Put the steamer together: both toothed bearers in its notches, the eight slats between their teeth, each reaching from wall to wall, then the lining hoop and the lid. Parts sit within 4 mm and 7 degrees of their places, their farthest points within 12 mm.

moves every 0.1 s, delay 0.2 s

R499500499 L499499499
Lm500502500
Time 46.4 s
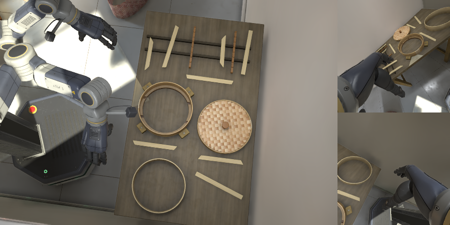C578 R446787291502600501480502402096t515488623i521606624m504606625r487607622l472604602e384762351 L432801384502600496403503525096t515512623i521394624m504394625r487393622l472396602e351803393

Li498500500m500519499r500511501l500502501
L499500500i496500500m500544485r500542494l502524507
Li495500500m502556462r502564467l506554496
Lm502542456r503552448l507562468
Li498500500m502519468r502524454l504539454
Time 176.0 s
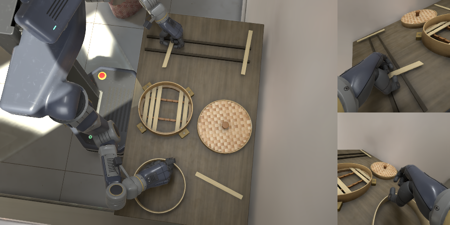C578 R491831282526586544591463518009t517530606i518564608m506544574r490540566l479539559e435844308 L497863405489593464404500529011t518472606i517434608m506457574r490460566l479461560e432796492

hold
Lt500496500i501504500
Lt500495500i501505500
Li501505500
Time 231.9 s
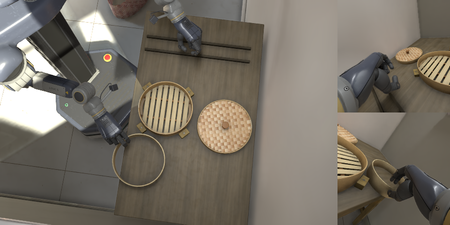C578 R450853305530586460552450431026t515526625i524568625m506567626r490540566l478539560e348839367 L516831386508586450423537552012t517472606i518434608m506456574r490460566l479461559e473770496

R499504500
R499502500
hold
hold
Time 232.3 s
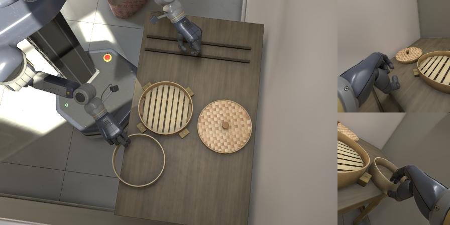C578 R451855305530586460552450431026t515526625i524568625m506567626r490540566l478539560e347838368 L516831386508586450423537552012t517472606i518434608m506456574r490460566l479461559e473770496

Rt500507500i500496500m500495500
hold
Ri500496500m500494500
Rt500506500i500495500m500494500
Rt500505500m500494500
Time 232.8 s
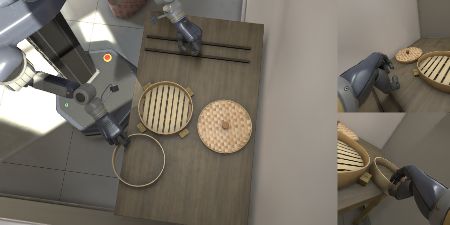C578 R451855305530586460552450431016t515532625i524564625m506562626r490540566l478539560e347838368 L516831386508586450423537552012t517472606i518434608m506456574r490460566l479461559e473770496

Rt500503500i500495500m500494500
Rt500500499i500495500m500494499
Ri500495500m500494499
Ri500495500m500499499
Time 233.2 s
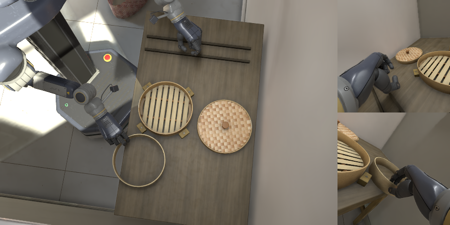C578 R451855305530586460552450431007t515535625i524558625m506556626r490540566l478539560e347838368 L516831386508586450423537552012t517472606i518434608m506456574r490460566l479461559e473770496

Ri500495500
Ri500497500m500499500
Rt501509497i498496498m499494498r500500499l501500499
Rt502518494i497492496m499490496r500500497l501500497
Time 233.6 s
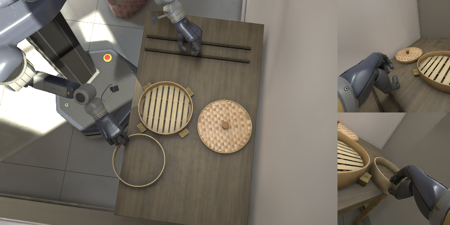C578 R451855305530586459552450431006t515534624i525554626m506555625r490540566l478539560e347838368 L516831386508586450423537552012t517472606i518434608m506456574r490460566l479461559e473770496

Rt502524491i497489495m499488494
Rr500500497
Rr500500497l501500498
Rl501501498
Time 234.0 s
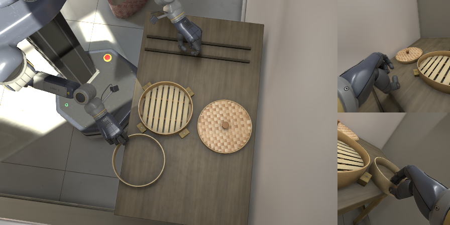C578 R451855305530587460552450431001t515537624i524553625m507553625r490540561l479540555e347838368 L516831386508586450423537552012t517472606i518434608m506456574r490460566l479461559e473770496

Rr500500497l501501498
Rm499488493r500501497l500500498
R499498500
R499496500r500501497l500500498
R499491500
R498486500
